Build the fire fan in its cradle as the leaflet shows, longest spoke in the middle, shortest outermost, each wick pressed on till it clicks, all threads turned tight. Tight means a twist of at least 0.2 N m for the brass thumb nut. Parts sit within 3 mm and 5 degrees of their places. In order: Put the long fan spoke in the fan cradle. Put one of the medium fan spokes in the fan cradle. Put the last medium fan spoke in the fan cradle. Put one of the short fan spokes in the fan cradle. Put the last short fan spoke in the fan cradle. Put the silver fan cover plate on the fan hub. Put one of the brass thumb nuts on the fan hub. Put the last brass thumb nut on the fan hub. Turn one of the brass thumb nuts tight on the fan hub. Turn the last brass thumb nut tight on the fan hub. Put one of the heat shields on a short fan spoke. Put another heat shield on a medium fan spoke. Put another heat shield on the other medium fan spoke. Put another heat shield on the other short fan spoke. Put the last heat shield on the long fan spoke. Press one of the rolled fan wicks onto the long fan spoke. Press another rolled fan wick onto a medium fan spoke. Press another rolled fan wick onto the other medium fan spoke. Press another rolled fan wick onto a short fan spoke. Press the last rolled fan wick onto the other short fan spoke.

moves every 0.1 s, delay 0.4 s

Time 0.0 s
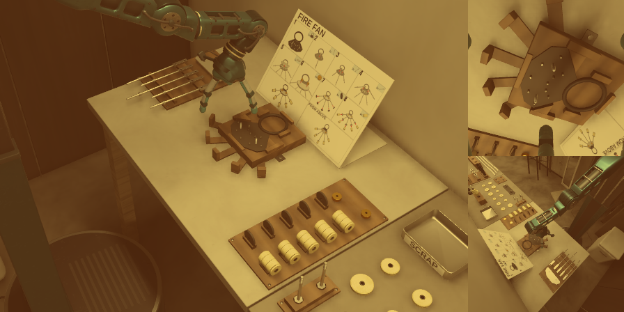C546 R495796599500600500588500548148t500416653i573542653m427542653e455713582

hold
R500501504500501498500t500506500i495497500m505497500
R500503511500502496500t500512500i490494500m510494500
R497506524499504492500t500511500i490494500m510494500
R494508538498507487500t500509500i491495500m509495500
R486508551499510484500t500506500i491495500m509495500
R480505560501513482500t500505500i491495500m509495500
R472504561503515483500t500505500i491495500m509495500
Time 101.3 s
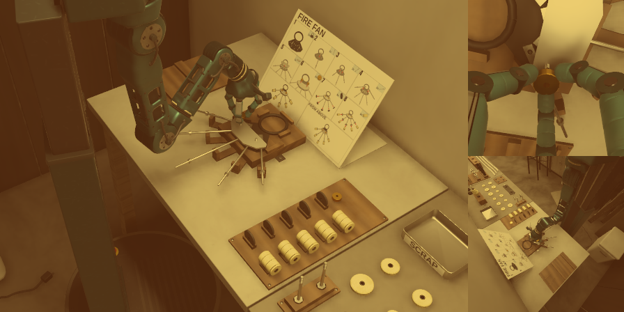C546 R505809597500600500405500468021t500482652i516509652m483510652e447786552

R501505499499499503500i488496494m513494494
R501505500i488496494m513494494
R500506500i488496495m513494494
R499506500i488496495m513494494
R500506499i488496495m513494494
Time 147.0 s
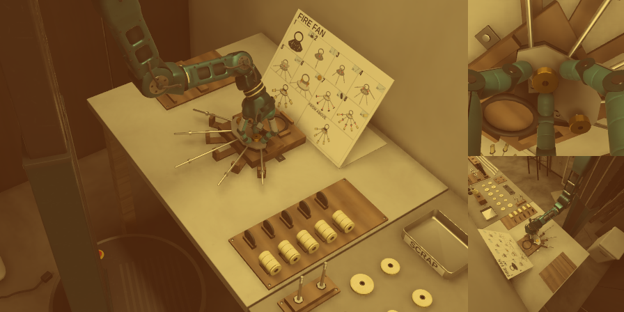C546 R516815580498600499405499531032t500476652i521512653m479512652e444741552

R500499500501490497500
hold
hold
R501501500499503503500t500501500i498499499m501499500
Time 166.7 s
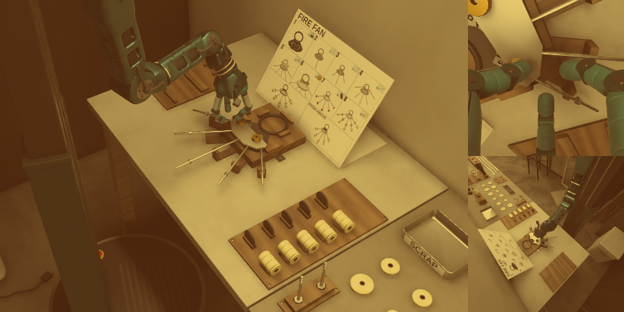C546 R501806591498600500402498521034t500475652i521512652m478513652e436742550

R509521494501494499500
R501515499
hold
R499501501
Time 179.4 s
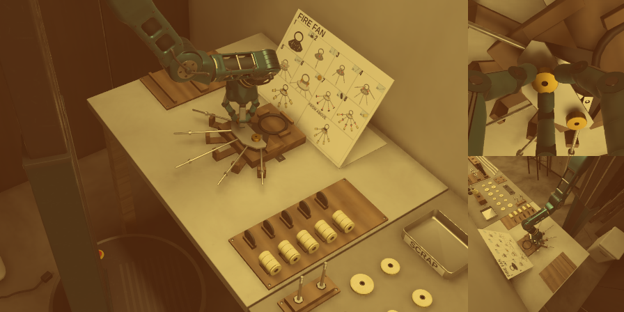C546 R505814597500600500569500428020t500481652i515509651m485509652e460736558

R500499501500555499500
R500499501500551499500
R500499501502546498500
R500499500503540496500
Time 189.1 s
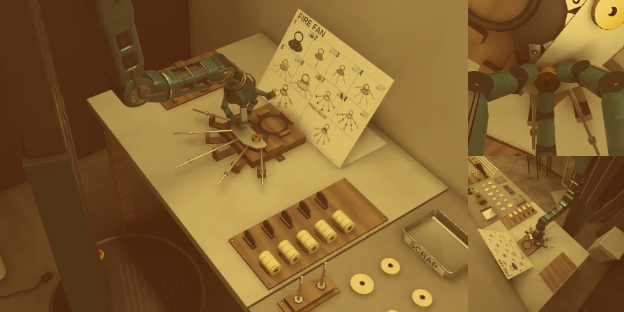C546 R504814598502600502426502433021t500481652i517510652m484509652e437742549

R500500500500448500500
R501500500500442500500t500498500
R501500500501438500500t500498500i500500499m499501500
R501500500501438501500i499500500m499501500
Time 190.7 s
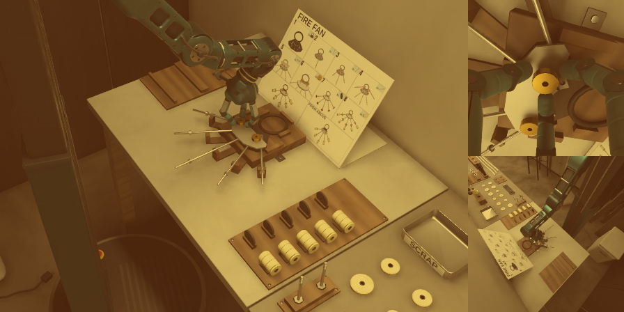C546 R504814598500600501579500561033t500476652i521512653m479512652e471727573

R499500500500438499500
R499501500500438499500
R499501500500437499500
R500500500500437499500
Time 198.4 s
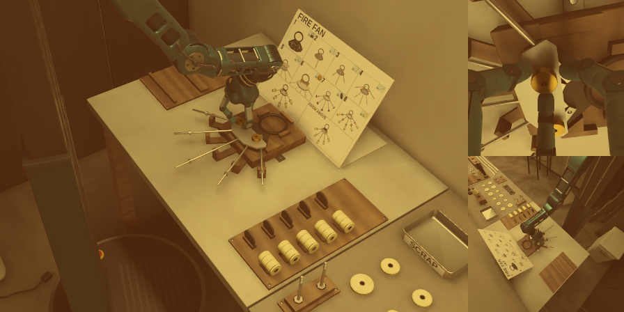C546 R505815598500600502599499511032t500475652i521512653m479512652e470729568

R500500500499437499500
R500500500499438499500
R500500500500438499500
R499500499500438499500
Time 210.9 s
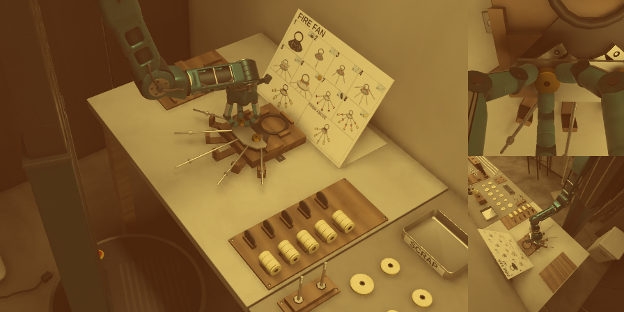C546 R505815597499600499487499401020t500482651i516509651m484509651e444741551

R499499500502517498500
Ri484489491
Ri484489491
Ri484489491
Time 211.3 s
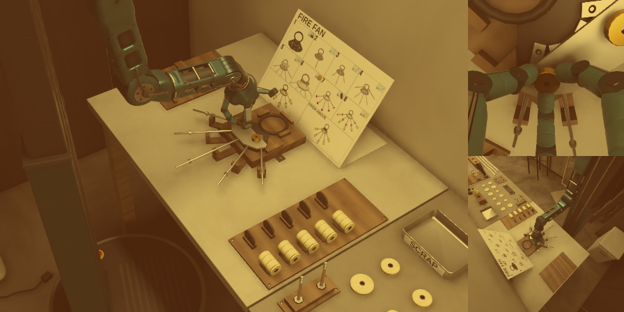C546 R505815597502600501431502428020t500482651i516509651m484509651e437742549

Ri484489491
Ri483489491
R500498500i483489491
Ri483489491
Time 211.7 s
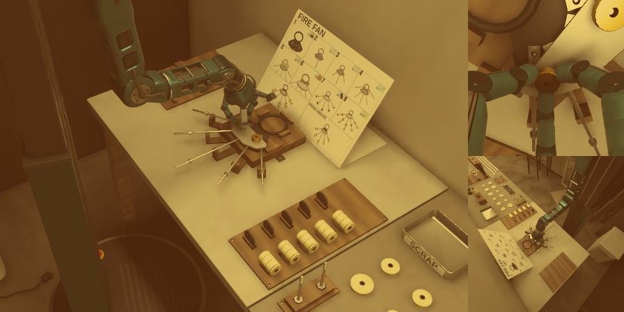C546 R504815597503600502424504435020t500482652i516510652m485509651e436742549

Ri483489490
Ri483489490
Ri483489490
Rt500511495i486490492m513493493
R500498500499498501500t500505498i494496497m506497497
R500498500498495503500t500499500i501500500m499500500
R500498500498488503500t500499500
R500499500499479501500t500498500i501501500m499501500
R499500499500468500500t500498500i501501500m499501500
R500500499500460500500t500497500i502501500m498501500
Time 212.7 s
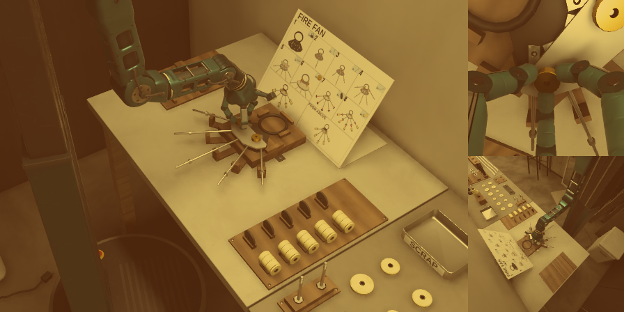C546 R504815597501600501426501432022t500481652i517510652m484509651e437742549

R500500500500450500500
R500500500500442500500m499500500
R501500501500438500500t500499500m499501500
R501500501500438501500t500499500
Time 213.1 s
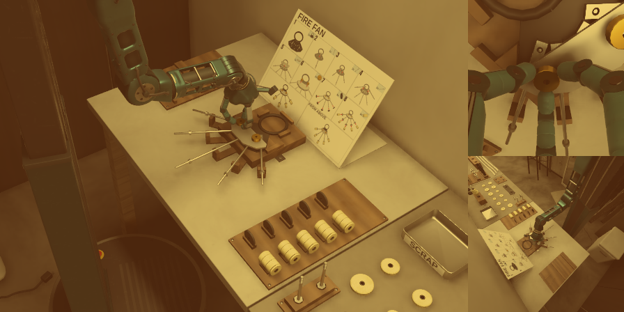C546 R504815597500600500467500405027t500478652i520511652m481511652e441742550

R501500500500438501500t500498501i501500500m498501501
R501500499499437501500
R500500499499437501500t500499500
R500500500499438501500
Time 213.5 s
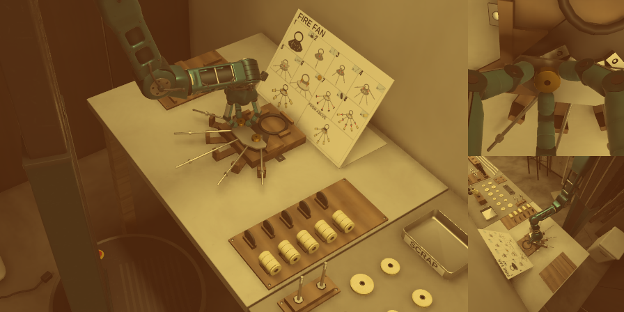C546 R504815598501600500551500414030t500477652i520512652m480511652e453739555

R499500500499438500500
R499499500499437500500
R499500499499437500500
R500500499499438500500
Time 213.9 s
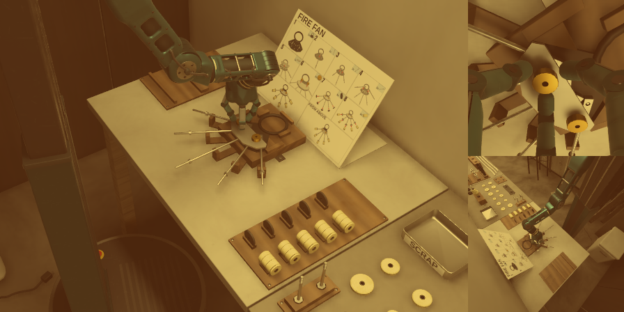C546 R505815598500600501596500474032t500476652i521512652m479512653e468731564

R500500499499438499500
R500499500499437499500
R500500500499438499500
R500500500499438499500
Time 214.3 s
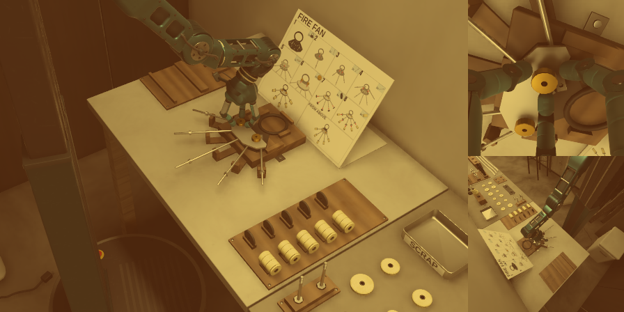C546 R504815597500600501575500567032t500476652i521512652m479512653e471727573

R499500500499438499500
R499500500500437499500
R499500500500437499500
R500500499500438499500
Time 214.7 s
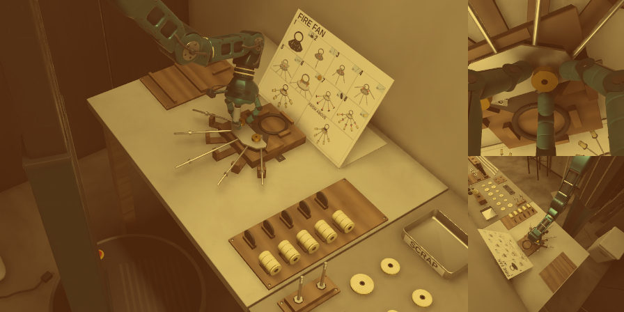C546 R504815598499600501496499600032t500476652i521512652m479512653e461731573

R500501500500438499500
R500501500501438500500
R500500500501442500500
R500500500501447499500
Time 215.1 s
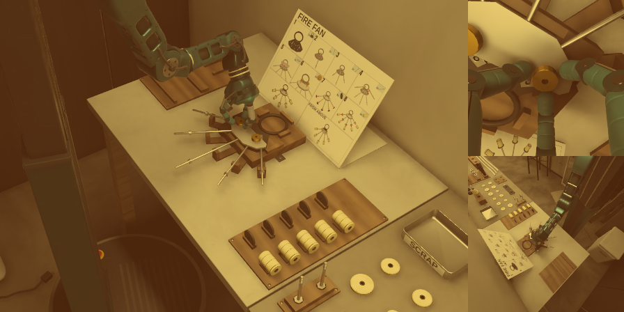C546 R504815598499600500427500569032t500476652i521512652m479512653e448738564

R500500500502452498500
R500500500503458497500
R500500499503467496500
R500500499502482496500
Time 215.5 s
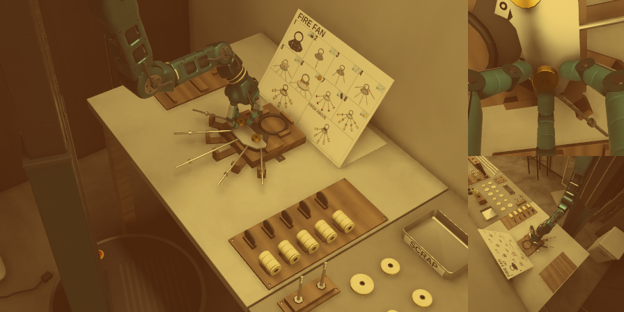C546 R504815597499600499400499493032t500476652i521512652m479512653e440741553

hold
hold
hold
R500500500
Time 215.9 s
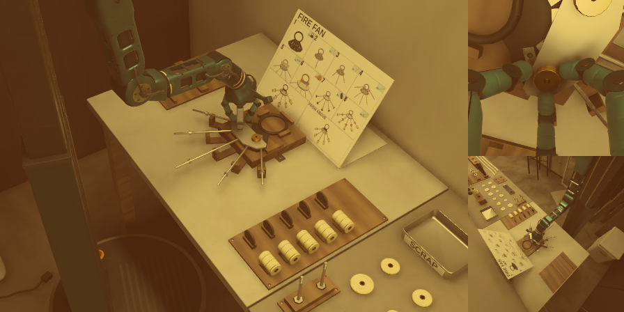C546 R504815597504600502414504449032t500476652i521512652m479512653e436742549

hold
R500500500
R500501500
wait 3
R501500500499503503500t500504500i496498500m504498500
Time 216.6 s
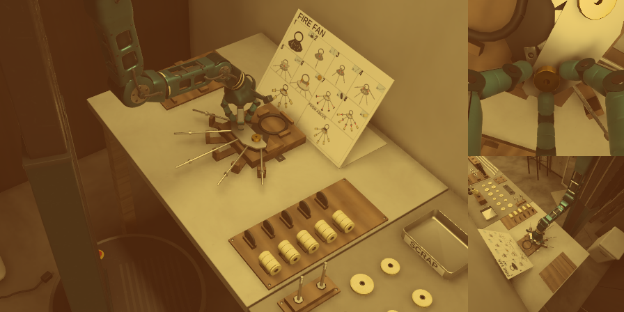C546 R504815597504600503414505449032t500476652i521512652m479512653e436742548

R502499500498506505500
R502499501498514503500t500504500i496498500m505497500
R500500500499522501500t500501500i499499499m502499499
R499500500500532500500t500504498i494496497m506496497
R500500500500540500500t500508496i487493493m512493493
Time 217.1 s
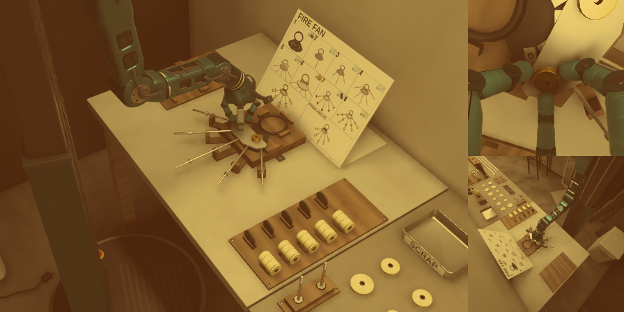C546 R505815597501600501412501452027t500478652i519511653m481511653e437742550

R501500501500549500500t500513494i483490491m517490491
R501500501500555500500t500513494i483490491m518490490
R501499501499558500500t500513494i484491491
R501499501499559500500
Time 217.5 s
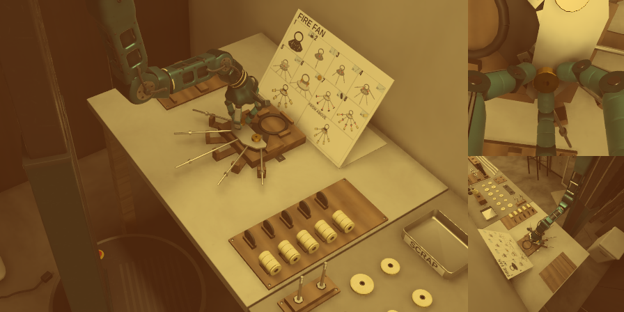C546 R504815597500600500401500485022t500480652i517510652m483510652e439742553

R501499501500559500500
R501499500500559501500m516490491
R501499500500559501500
R501499500500559501500
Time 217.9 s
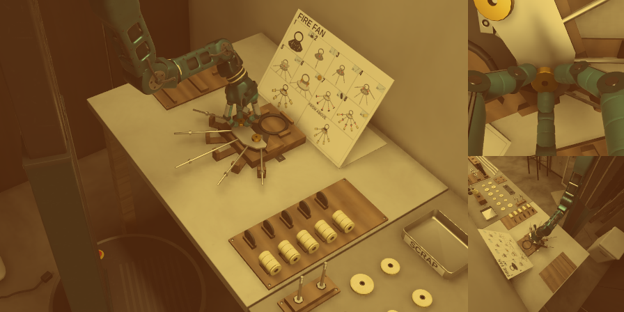C546 R504815597500600500425500566020t500481651i515509651m485509651e448739563

R501499500500560501500
R500499500500560501500
R500499500501559501500
R500499500501559501500
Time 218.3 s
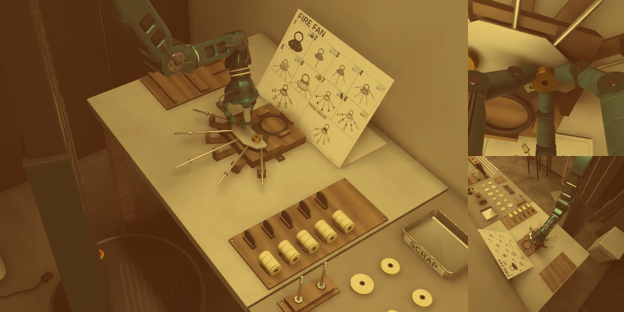C546 R505815598501600500488500599020t500481651i515509651m485509651e460732573

R500499500501560501500i485491492m516489491
R499499500501560501500m516489491
R499499500501559501500t500511495i488492494m513491492
R499499500501559501500t500510496i490493495m511491493
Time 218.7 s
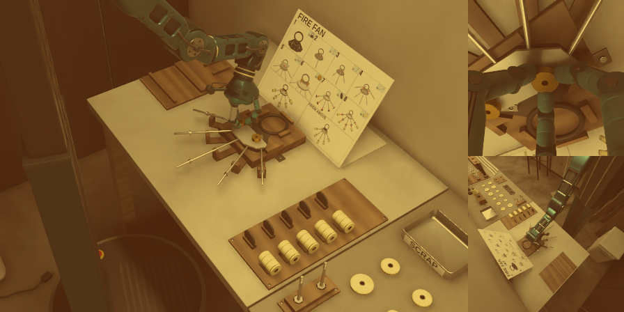C546 R505815597501600500573499568020t500481651i515509651m485509652e470726575

R499500500501559500500t500512495i489492494m513490492
R500500500501557500500t500513494i486491492m515489491
R500500500500549500500i485490491m516488490
R500500500500538500500i485490491m517488490
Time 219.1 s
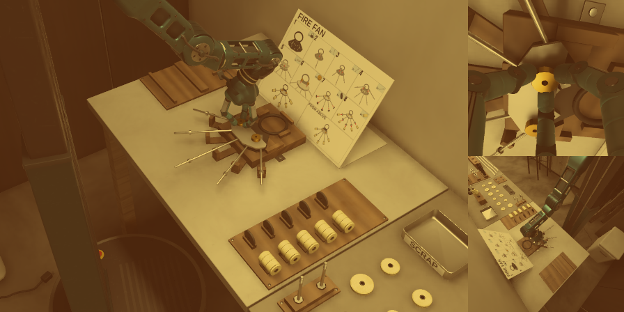C546 R505815597500600500600500491020t500480652i516509651m484509652e470729567

R499500501501522500500i485490491m516488490
R499500501t500513493i486491492m516488490
Rt500514493i486491492m515488490
Ri486491492m515488490
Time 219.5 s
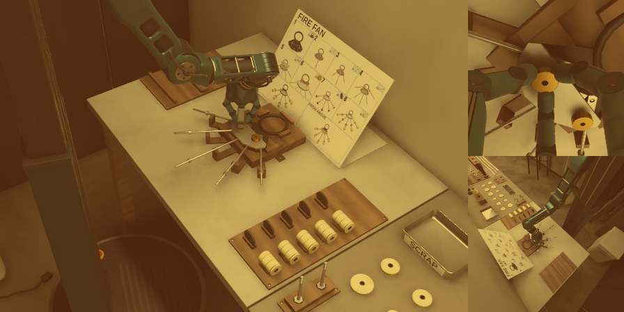C546 R505815597499600500575500434020t500481651i515509651m484509652e461735559

R500500501i486491492m515488490
Ri486490492m515488490
Ri487490492m515488491
Ri487490492m514488491
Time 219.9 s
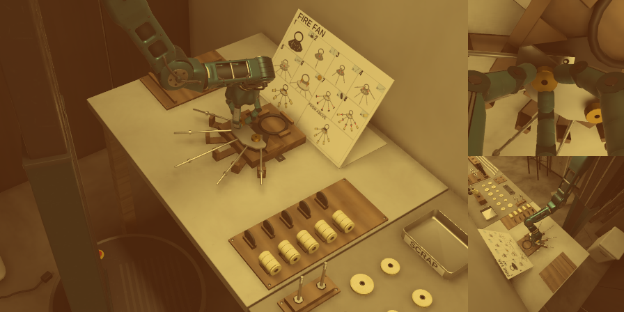C546 R505815597499600501566501425020t500480652i515509651m485509651e460736558

Rt500512494i489492493m512489492
R499500501500499500500t500505498i495496498m505495497
R499500501499496500500t500499500i501500500m499500500
R499500502499490499500t500499500
R499500501500483499500t500498500i501501500m499501500
R499500501500475500500t500498500i502501500m499501500
R500501500500468500500
R500501500499461500500
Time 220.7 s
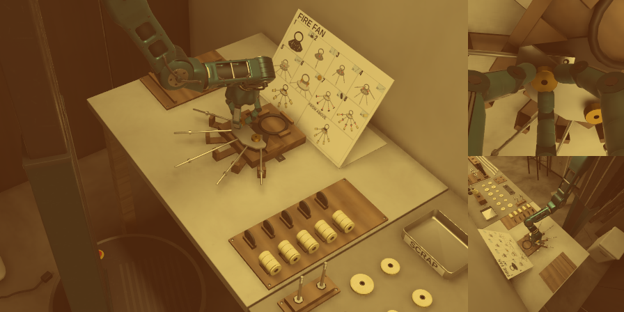C546 R505815597499600500569501428023t500479652i516509652m483510652e461736559

R500500500499456500500
R500499500500453500500i502501500m498501500
R500499500500453500500t500499500
R500499500500458500500m498501500
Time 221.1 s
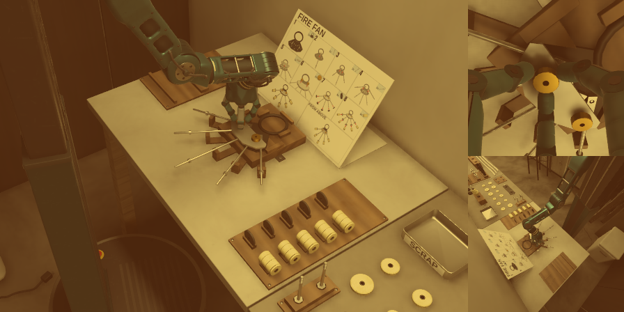C546 R505815597500600501594500465027t500477652i518511652m482511652e467732563

R500499500499467500500i502501500
R500500500499480500500m499501500
Rt500499501i501501501
hold
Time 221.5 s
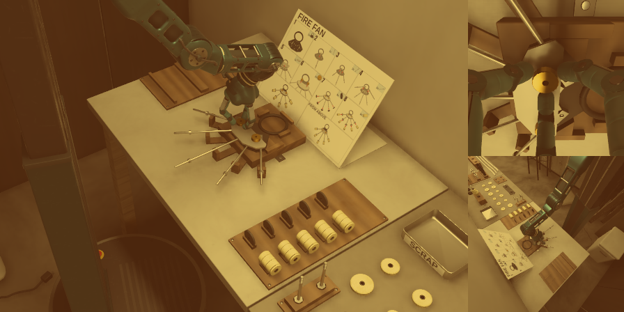C546 R505815597500600501596500529030t500476652i520511652m480512652e472727571

hold
R499500500500503501500t500502500i499499500m501500500
R499500500500506501500t500506500i495497500m503498501
R499500500500513500500
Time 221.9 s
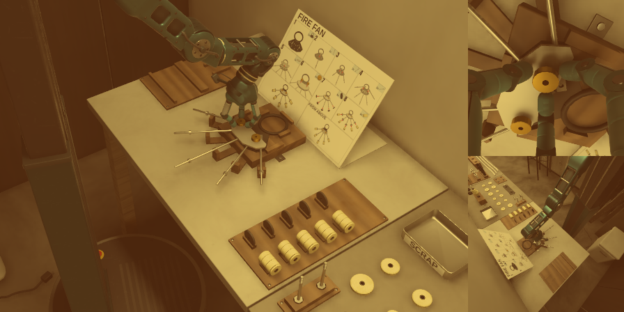C546 R505815597500600500589500545032t500475653i521512652m479512652e472726573

R500500499500521500500t500505500i495497500m504498500
R500500500500529500500t500500499i496497500m505497500
R501500500500535500500t500506498i493496497m507496497
R500500499500537500500t500515492i481489488m518490489
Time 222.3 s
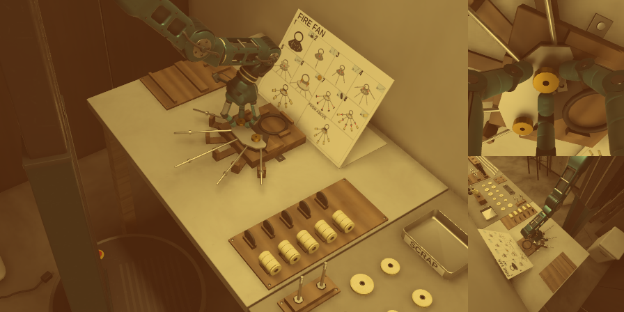C546 R504815597499600500593501537026t500479653i518511653m481511653e472726572

R499500499500538500500t500525486i472484479m528484479
R499500500500538500500t500525486i472483479m528483479
R500499500500538499500i470482478
R501499501500538499500t500525485i467480474m529483478
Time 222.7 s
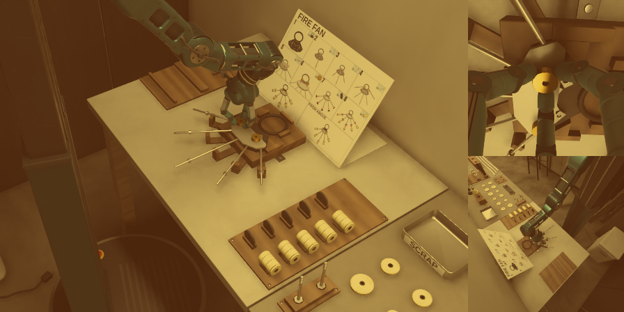C546 R505815597499600500600501492021t500481652i516509653m484510653e470729567

R502499500500537500500
R502499500501529500500t500524486
R501500499500487500500
R500500499
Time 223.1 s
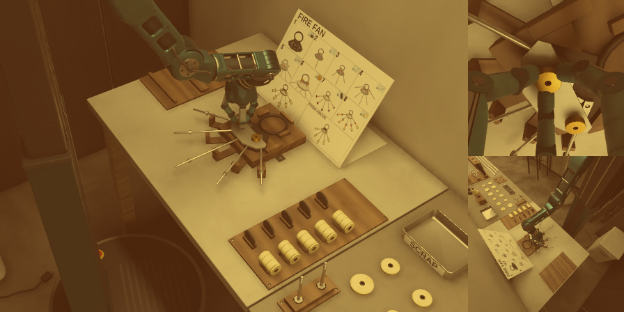C546 R504815597500600499582500442018t500484651i517510652m485509651e463734560

hold
hold
hold
R500500499500514500500
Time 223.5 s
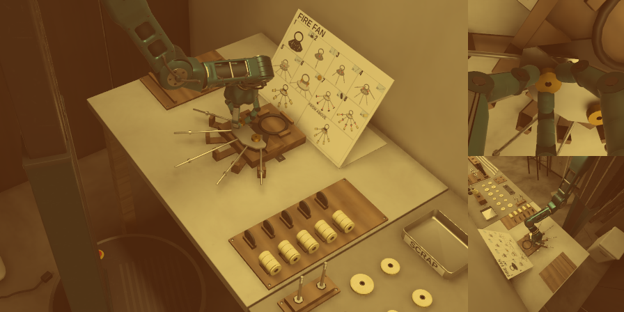C546 R504815598499600500581500441018t500484651i517510652m485509651e463734560

R500500499500526500500
R500500499500521500500t500523487i467481475m530484479
Rm530484479
Ri467481474m531484478
